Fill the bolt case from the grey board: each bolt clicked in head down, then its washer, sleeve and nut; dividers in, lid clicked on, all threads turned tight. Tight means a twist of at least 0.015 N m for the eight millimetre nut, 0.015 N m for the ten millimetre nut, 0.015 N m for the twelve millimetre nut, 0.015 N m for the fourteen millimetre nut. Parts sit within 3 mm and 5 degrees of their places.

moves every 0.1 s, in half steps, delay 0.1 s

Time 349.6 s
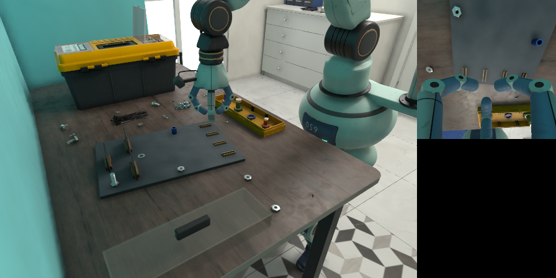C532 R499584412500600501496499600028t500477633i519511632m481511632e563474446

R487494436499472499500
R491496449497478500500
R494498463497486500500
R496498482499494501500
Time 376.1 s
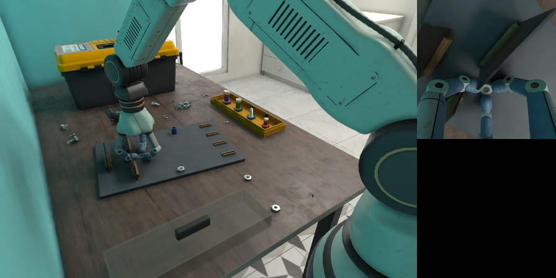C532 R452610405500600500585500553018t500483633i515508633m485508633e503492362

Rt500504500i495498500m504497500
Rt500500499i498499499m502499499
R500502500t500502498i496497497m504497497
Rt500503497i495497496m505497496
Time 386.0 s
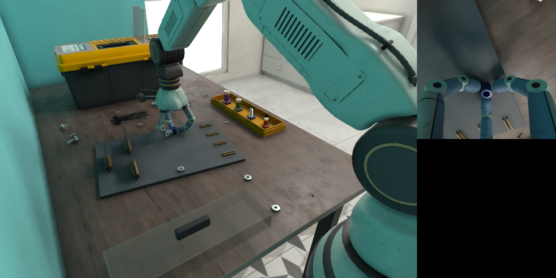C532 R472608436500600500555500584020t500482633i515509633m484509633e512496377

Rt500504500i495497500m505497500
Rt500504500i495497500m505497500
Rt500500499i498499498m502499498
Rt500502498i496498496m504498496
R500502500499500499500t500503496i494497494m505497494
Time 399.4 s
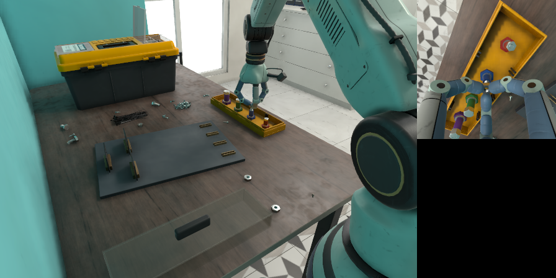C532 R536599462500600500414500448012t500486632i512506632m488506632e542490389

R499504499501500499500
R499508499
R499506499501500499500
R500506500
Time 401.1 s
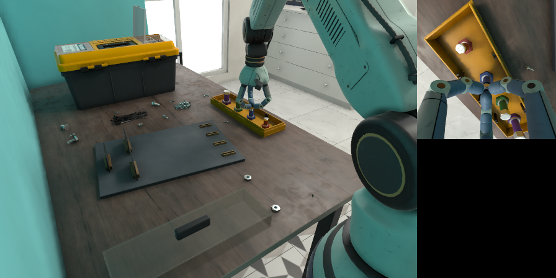C532 R536600461501600501424500565006t500487632i511506631m494503628e541490388

R500506503500612500500
R500506503500612500500
R501506501501612501500
R501506501501612501500
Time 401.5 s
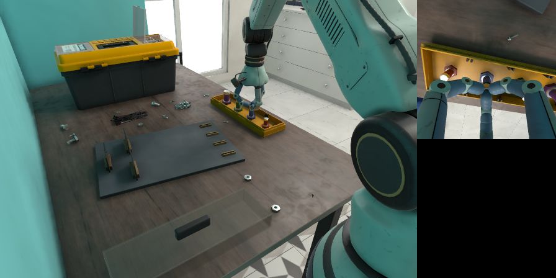C532 R536600462501600501497499600006t500487631i511507631m494503628e541490389

R503506500501610501500
R503506500501610501500
R503506500500612500500
R504506499500612500500i495495497
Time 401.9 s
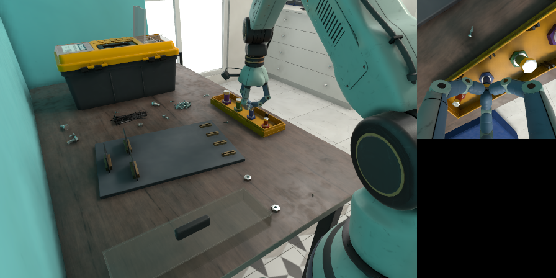C532 R535600462500600501563499577006t500488631i511507631m494503628e541490388

R504506499501612501500
R503506497501612501500
R503506497500610500500
R503506497500610500500
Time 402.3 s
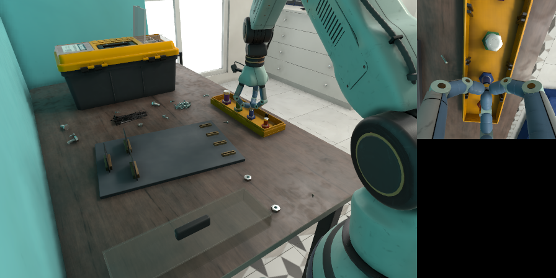C532 R536600462500600502600500505006t500488631i511507632m494503628e541490388

R501506496501612501500
R501506496501612501500
R500506494499610501500
R499506496499604501500
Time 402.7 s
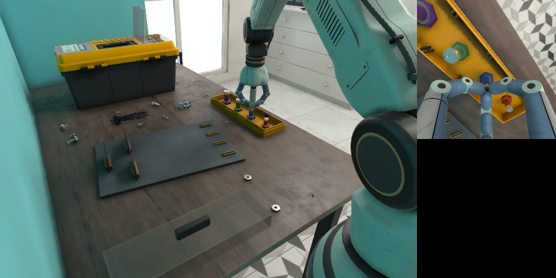C532 R536600462501600502564501423006t500487631i511507632m494503628e541490389

R499506496500566500500
hold
hold
hold
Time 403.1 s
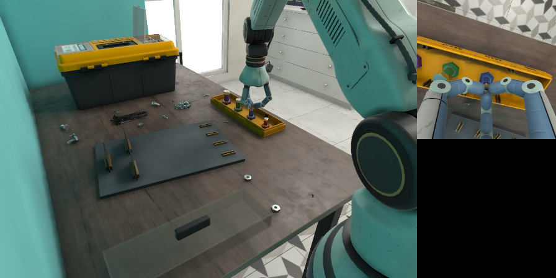C532 R536600462501600502530501405006t500487632i511507632m494503628e541490389

R500500500500500500500
hold
Rt500505498i495494496m502499500
hold
R500500500
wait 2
Rt500505497i493494496
R499502499t500504498i495496497
R499504496500498500500t500501499i499499499
R497508494499496501500t500499500i501501500m499501500
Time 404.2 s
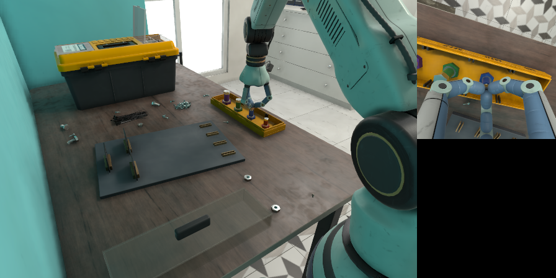C532 R537600462501600502530502405003t500488632i511505632m496502628e542490389

R497508494499496501500t500496500i503502500m497502500
R499506496499486499500t500495500i505504500m493504500
R497504497499448499500t500492501i507505501m490506503
R499502499499410499500t500493501i504503501m488507505
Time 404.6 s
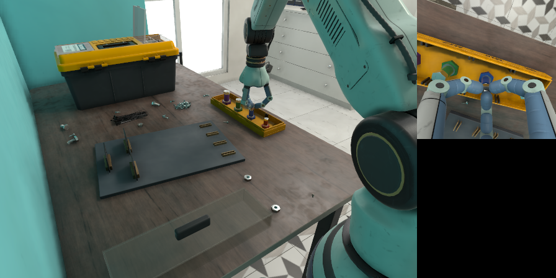C532 R536601462501600501535501407009t500484632i513507632m494504627e541490389

R500502500499392499500t500497501m488507506
R500502500499388499500m489506506
R501502501500388500500t500502500m494503504
R501500501499390501500m501500501
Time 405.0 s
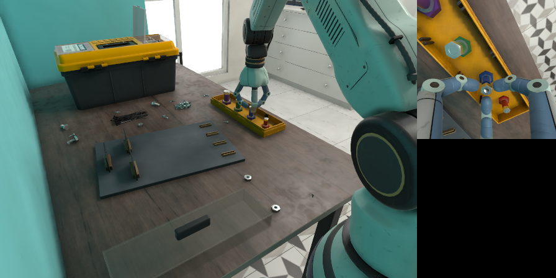C532 R536601462501600501594499465027t500479633i517510633m480511633e541490389

R500500500499390499500m503498499
R500500500499390499500
R500498500499390499500m502499499
R500500500499390499500
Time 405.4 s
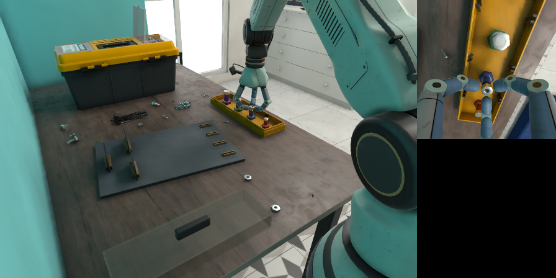C532 R536601462501600501589499545024t500480633i517510633m482510633e541490389

R500500500497390500500
R500500500497390500500
R500500500500390500500
R500500500500390500500
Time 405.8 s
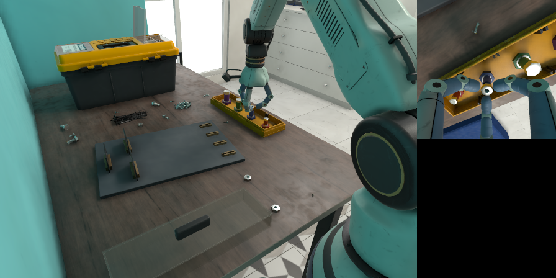C532 R536601462501600501537499593024t500480633i517510633m483510633e541491389

R500500500499390499500
R500500500499390499500
R500500500499388499500
R500500500499390499500
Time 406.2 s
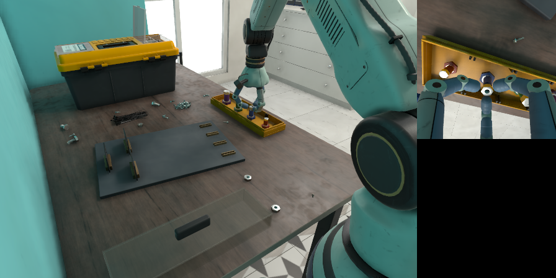C532 R536601462501600501457499590024t500480633i517510633m483510633e541490389

R499500501499390499500
R499500501499390499500
R500500500499390499500
R501500499499390499500
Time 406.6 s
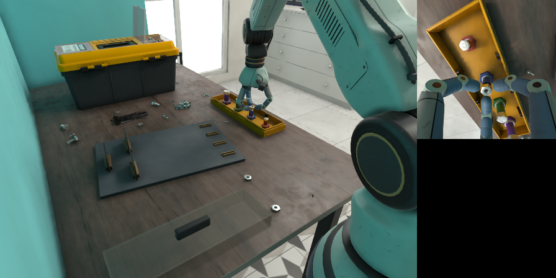C532 R536601462501600501402501519024t500480633i517510633m483510633e541491389

R500500500499390499500
R500500500499390499500
R500500500497390500500
R500500500497390500500
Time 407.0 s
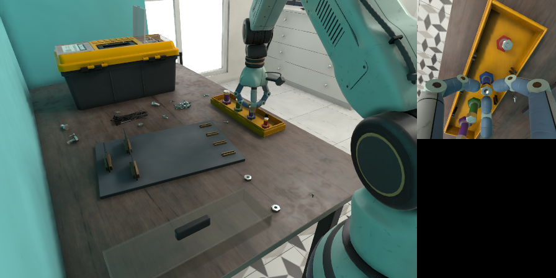C532 R536601462501600501420502440024t500480633i517510633m483510633e541491389

R500500500500390500500
R500500500500400500500
R500500500500440500500
R500500500500480500500
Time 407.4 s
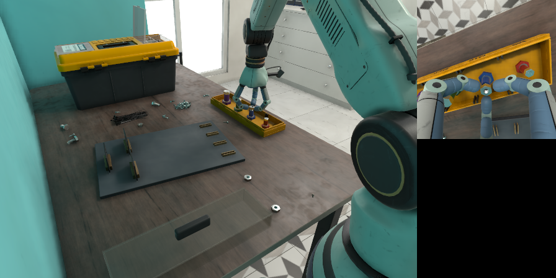C532 R536601462501600501482501402024t500480633i517510633m483510633e541490389

R500500500
hold
Rt500505500i495498500m505497500
R500500500500502500500
R500500500500504500500i495497500
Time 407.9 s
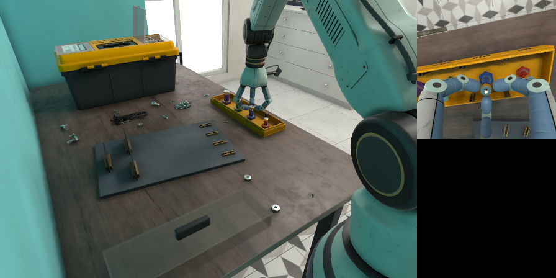C532 R536601462501600501485501401022t500481633i517510633m483510633e541490389

R500500500500506500500t500499500i495497500m501500500
R500500500500514500500t500501499i498498498m503498498
R500502500500552500500t500504497i495497496m506496496
R500502500500592500500
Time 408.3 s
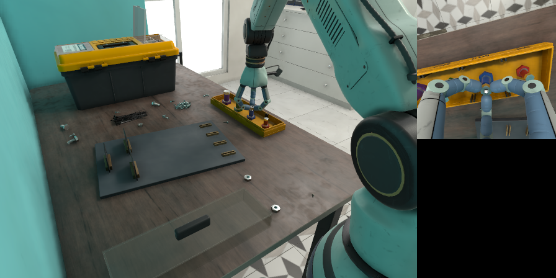C532 R536601462501600501479501402017t500483633i513508634m486508633e541490389

R500500500501608501500
R500500500501610501500t500504498i495498497m506496496
R500500500500608500500t500504497i494497496m507496495
R500500500500612500500m507495495
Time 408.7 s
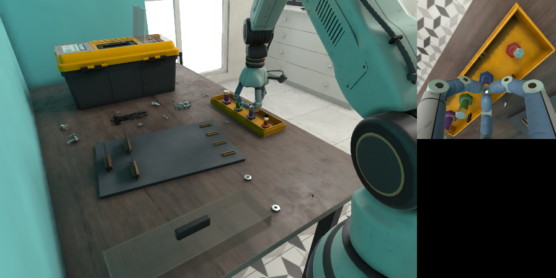C532 R536601462501600501419501442014t500484632i513507632m487508633e541490389

R500502500501612501500t500504498
R501502499501612501500m505495496
R503502500501610501500
R501502499500610500500
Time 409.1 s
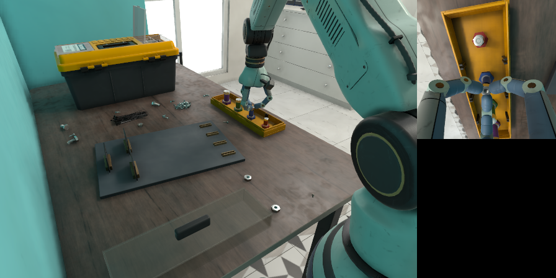C532 R536601462501600501405500531012t500485631i512506632m488508632e541490389

R501502499500610500500
R500502500501612501500
R501502499501612501500
R501504499501610501500
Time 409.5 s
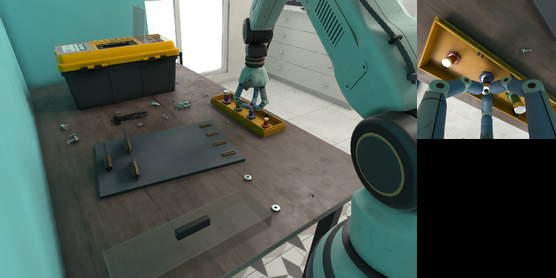C532 R536601462501600501459499591012t500486631i512506632m488507632e541490389

R501504499501608501500
R501504499501612501500i494498496m505495496
R501504499501610501500t500502499
R500504500501610501500
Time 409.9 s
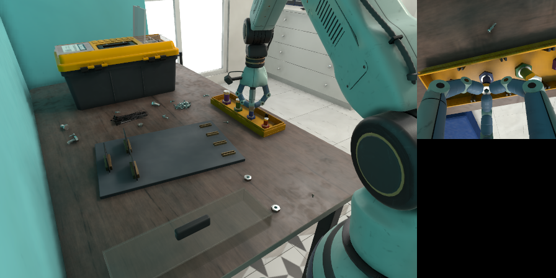C532 R536601462501600501540498592012t500486631i512506632m488507631e541490389

R500502500500610503500i493499496
R501502499501612501500
R501504499501612501500
R499504499501610501500
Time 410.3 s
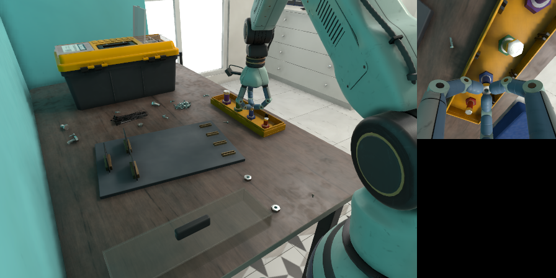C532 R536601462501600502595499533012t500486631i512507631m488507631e541490389

R499504499500610500500
R500504500500610500500
R500504500501610501500
R500504500501610501500
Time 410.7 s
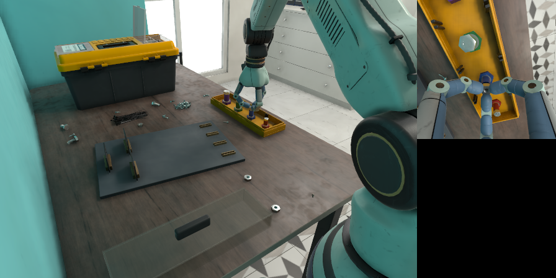C532 R536601462501600501588500452012t500486631i512507631m488507631e541490389

R500504500501612501500
R500504500500602500500
R500504500500558500500i494498497m504495497
R500504500500520500500
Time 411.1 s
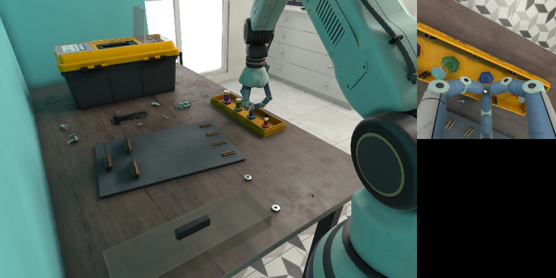C532 R536601462501600501531501405012t500485631i512507631m488507631e541490389

hold
hold
R500500500500500500500
hold
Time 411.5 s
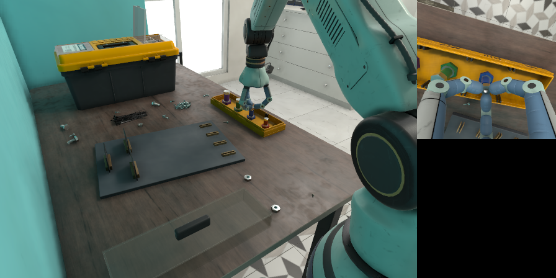C532 R536601462501600501527501404012t500485631i511507631m488506631e541490389

hold
hold
R500502500500496500500i496498498m504497498
R499504501500494500500t500501499i498499499m502499499
R499504501500494500500t500499500i501500500m499500500
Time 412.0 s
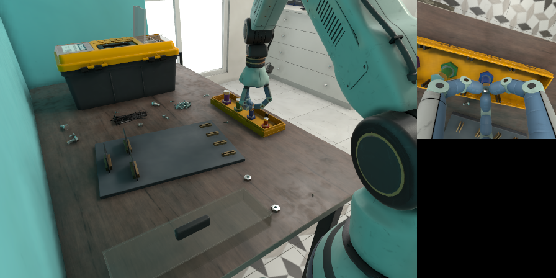C532 R536601462500600501529501404012t500485631i511507631m488506631e541490389

R500504500500486500500t500497500i503502500m497501500
R500504500499450499500t500496500i504502500m496502500
R500502500499412499500i503502500
R500500500500394500500i502501500
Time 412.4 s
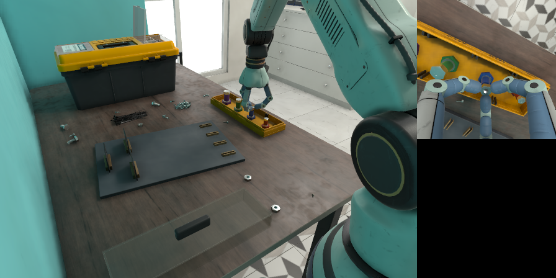C532 R536602462501600501553500415018t500482631i514508631m485507631e541491389

R500498500500390500500t500499501i502501501m499502501
R500500500499390499500i502501501m499502501
R499500501499388499500
R500500500500388500500
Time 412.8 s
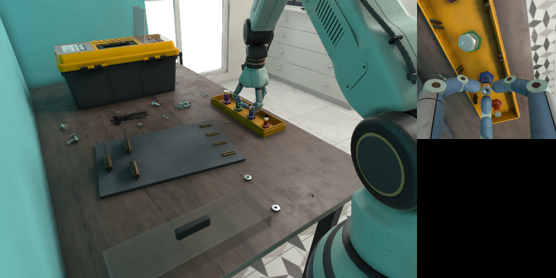C532 R536601462501600501598499481022t500480632i516510632m484509632e541491389

R500500500500388500500
R500500500499390499500
R500500500499390499500
R500500500499390499500
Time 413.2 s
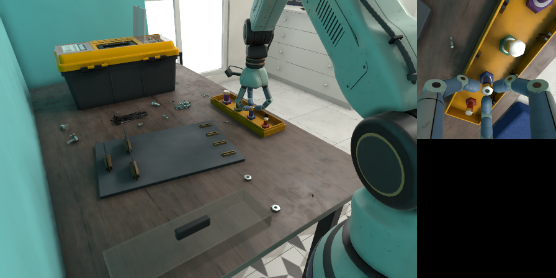C532 R536601462500600501573499568023t500480632i517510632m483510632e541491389

R500500500499390499500
R500500500499390499500
R500500500499390499500
R500500500499388499500
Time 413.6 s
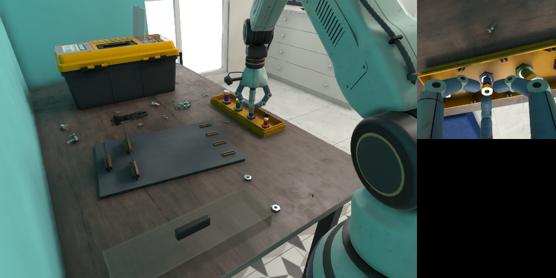C532 R536601462501600501509499600023t500480632i517510632m483510632e541491389

R500500500497390500500
R500500500497390500500
R500500500500390500500
R500500500500390500500
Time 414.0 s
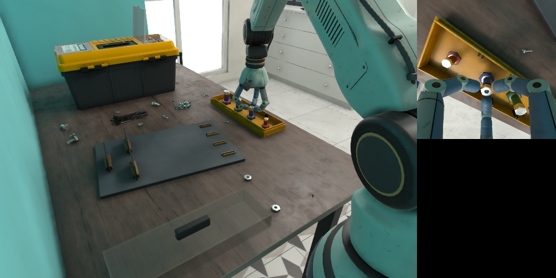C532 R536601462501600501432500574023t500480632i517510632m483510632e541491389

R500500500499392499500
R500500500499390499500
R500500500499388499500
R500500500499388499500
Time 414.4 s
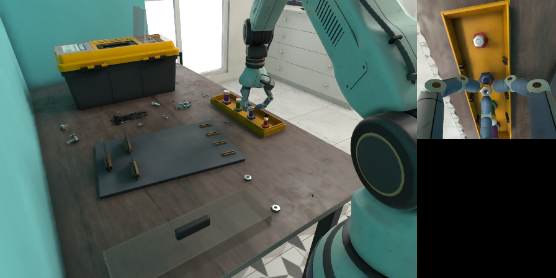C532 R536601462501600501400501501023t500480632i517510632m483510632e541491389

R500500500500388500500
R500500500500390500500
R500500500499390499500
R500500500499390499500
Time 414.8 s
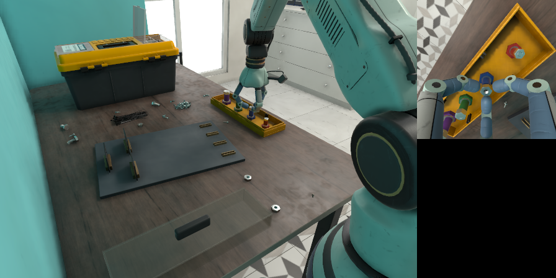C532 R536601462501600501433501426023t500480632i517510632m483510632e541491389

R500500500500398500500
R500500500500436500500
R500500500500476500500
hold
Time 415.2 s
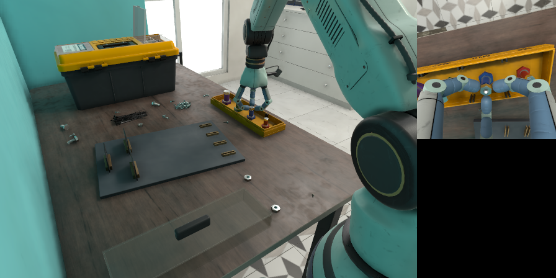C532 R536601462501600501486501401023t500480632i517510632m483510632e541491389

hold
R500500500500504500500t500505500i496498500m504498500
hold
R500500500500504500500t500505500i496498500m504498500
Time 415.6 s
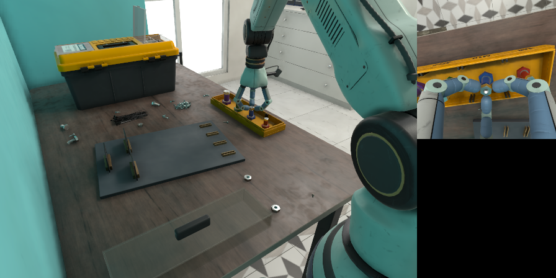C532 R536601462501600501485501401018t500483633i514509632m485508632e541491389

R500500500500512500500t500499500i496497500m504498500
R500500500500550500500t500501499i499499499m502499499
R500502500500588500500t500503498i496497497m504497497
R500502500501606501500t500506496i494496495m506496495
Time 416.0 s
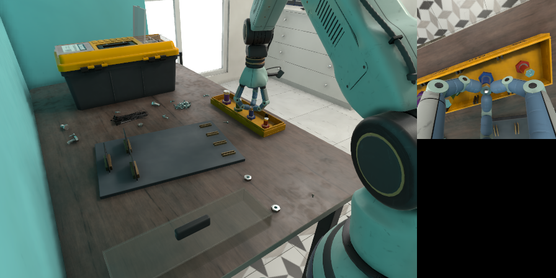C532 R536601462501600501451501413016t500484633i513508632m487508633e541491389

R500500500503612500500
R500500500500612500500
R500500500500610500500t500504498
R501500501501610501500
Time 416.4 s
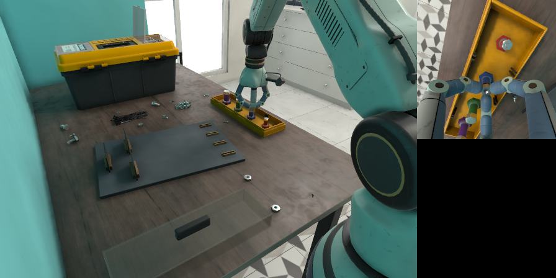C532 R536601462501600501405501468014t500485632i512508632m487507632e541491389

R500500500501610501500
R500502500501610501500
R500502500501610501500
R500502500501612501500
